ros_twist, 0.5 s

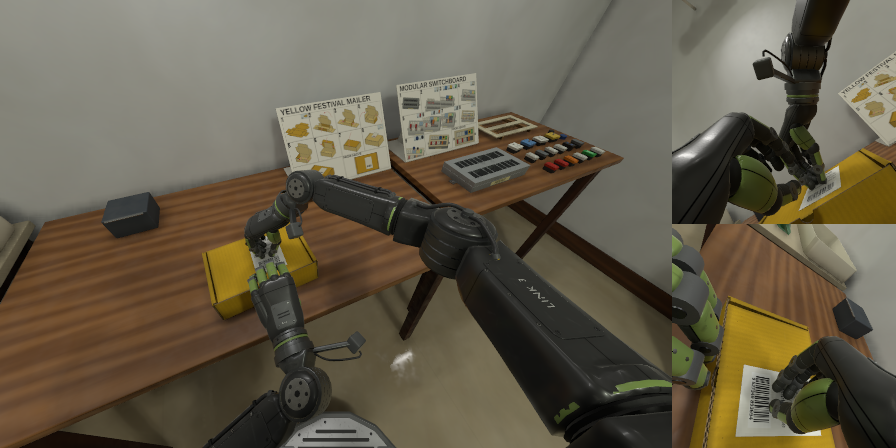R 492 176 94, -1 6 -100, -5 100 6, 7, tips 15 36 125, 21 58 126, 4 57 125, -13 57 122, -28 60 110. L 395 122 137, 79 36 -50, -46 -20 -87, 18, tips 15 -30 125, 21 -63 125, 5 -63 125, -13 -64 122, -27 -66 109. Base. Head 0 45. Camera 104 2 585, 71 0 -71, 0 -100 0

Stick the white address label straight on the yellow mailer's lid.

right_twist: {linear: {x: -0.028, y: -0.017, z: -0.030}, angular: {x: 0.00, y: 0.00, z: 0.00}}
right_gripper: {position: 0.007}
right_thumb: {thumb_x: 0.001, thumb_y: 0.003, thumb_z: 0.000}
right_index: {index_x: 0.000, index_y: 0.000, index_z: 0.000}
right_middle: {middle_x: 0.000, middle_y: 0.000, middle_z: 0.000}
right_ring: {ring_x: 0.000, ring_y: 0.000, ring_z: 0.000}
right_little: {little_x: 0.000, little_y: 0.000, little_z: 0.000}
left_twist: {linear: {x: -0.002, y: -0.002, z: 0.001}, angular: {x: 0.00, y: 0.00, z: 0.00}}
left_gripper: {position: 0.018}
left_thumb: {thumb_x: 0.000, thumb_y: 0.000, thumb_z: 0.000}
left_index: {index_x: 0.000, index_y: 0.000, index_z: 0.000}
left_middle: {middle_x: 0.000, middle_y: 0.000, middle_z: 0.000}
left_ring: {ring_x: 0.000, ring_y: 0.000, ring_z: 0.000}
left_little: {little_x: 0.000, little_y: 0.000, little_z: 0.000}
cmd_vel: {linear: {x: 0.000, y: 0.000}, angular: {z: 0.000}}
head: {pan: 0.00, tilt: 0.00}
